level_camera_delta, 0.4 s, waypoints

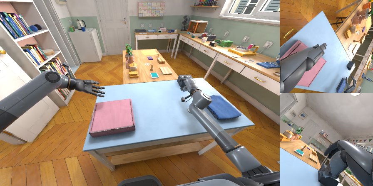R 320 438 564, -5 67 74, -2 -74 67, 44, tips 17 17 123, 26 77 125, 6 78 125, -15 78 121. L -222 341 445, 98 4 19, 11 -91 -41, 22, tips 58 -103 74, 32 -129 104, 6 -153 102, -22 -144 97. Base. Head -9 43. Camera 580, 0 68 73, 100 0 0

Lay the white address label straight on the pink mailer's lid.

R626548549515502500501t500500500i500499500m500500500r500499500 L500500500500500500501t501500500i500500499m500500500r500500500 E499500
